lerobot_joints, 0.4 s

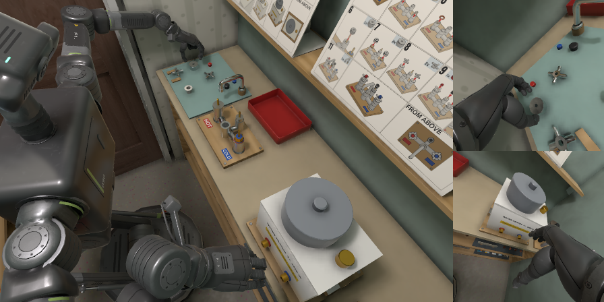R joints 89 82 -60 138 -102 86 -125, 361 -292 237, 0 0 -100, 100 0 0, 96, tips 15 -12 123, 21 106 124, 4 106 125, -13 107 122, -28 104 102. L joints 83 102 -96 82 106 -38 -18, 355 671 67, 0 -1 -100, -99 -16 0, 53, tips 15 -13 125, 24 -81 126, 6 -81 125, -10 -40 66, -21 -39 60. Torso joints 258. Base. Camera 347 -406 834, 8 56 -82, 99 -17 -2
{"right_j1.pos": 88.8, "right_j2.pos": 82.1, "right_j3.pos": -60.1, "right_j4.pos": 138.4, "right_j5.pos": -102.3, "right_j6.pos": 86.1, "right_j7.pos": -124.6, "right_grip.pos": 100, "right_thumb_x.pos": 14.9, "right_thumb_y.pos": -12.1, "right_thumb_z.pos": 123.1, "right_index_x.pos": 21.1, "right_index_y.pos": 105.7, "right_index_z.pos": 124.2, "right_middle_x.pos": 3.9, "right_middle_y.pos": 106.3, "right_middle_z.pos": 125.3, "right_ring_x.pos": -12.5, "right_ring_y.pos": 106.7, "right_ring_z.pos": 121.6, "right_little_x.pos": -28.2, "right_little_y.pos": 104.4, "right_little_z.pos": 102.2, "left_j1.pos": 83.1, "left_j2.pos": 101.7, "left_j3.pos": -95.5, "left_j4.pos": 81.8, "left_j5.pos": 106.4, "left_j6.pos": -38.3, "left_j7.pos": -18.3, "left_grip.pos": 55, "left_thumb_x.pos": 14.8, "left_thumb_y.pos": -12.8, "left_thumb_z.pos": 124.5, "left_index_x.pos": 24.0, "left_index_y.pos": -80.9, "left_index_z.pos": 125.6, "left_middle_x.pos": 6.3, "left_middle_y.pos": -81.1, "left_middle_z.pos": 125.3, "left_ring_x.pos": -9.9, "left_ring_y.pos": -40.2, "left_ring_z.pos": 66.0, "left_little_x.pos": -21.0, "left_little_y.pos": -39.0, "left_little_z.pos": 59.6, "t1.pos": 257.8, "forward.pos": 0.0, "left.pos": 0.0, "turn_left.pos": 0.0}

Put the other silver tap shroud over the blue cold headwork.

{"right_j1.pos": 88.8, "right_j2.pos": 82.1, "right_j3.pos": -60.1, "right_j4.pos": 138.4, "right_j5.pos": -102.3, "right_j6.pos": 86.1, "right_j7.pos": -124.6, "right_grip.pos": 100, "right_thumb_x.pos": 14.9, "right_thumb_y.pos": -12.0, "right_thumb_z.pos": 123.1, "right_index_x.pos": 21.1, "right_index_y.pos": 105.6, "right_index_z.pos": 124.3, "right_middle_x.pos": 3.9, "right_middle_y.pos": 106.3, "right_middle_z.pos": 125.3, "right_ring_x.pos": -12.6, "right_ring_y.pos": 106.7, "right_ring_z.pos": 121.6, "right_little_x.pos": -28.2, "right_little_y.pos": 104.3, "right_little_z.pos": 102.2, "left_j1.pos": 81.7, "left_j2.pos": 100.0, "left_j3.pos": -99.8, "left_j4.pos": 80.1, "left_j5.pos": 110.2, "left_j6.pos": -33.2, "left_j7.pos": -21.2, "left_grip.pos": 51, "left_thumb_x.pos": 14.8, "left_thumb_y.pos": -15.8, "left_thumb_z.pos": 124.5, "left_index_x.pos": 24.0, "left_index_y.pos": -77.9, "left_index_z.pos": 125.6, "left_middle_x.pos": 6.3, "left_middle_y.pos": -78.1, "left_middle_z.pos": 125.3, "left_ring_x.pos": -10.0, "left_ring_y.pos": -40.3, "left_ring_z.pos": 65.9, "left_little_x.pos": -20.7, "left_little_y.pos": -39.0, "left_little_z.pos": 59.7, "t1.pos": 257.8, "forward.pos": 0.0, "left.pos": 0.0, "turn_left.pos": 0.0}
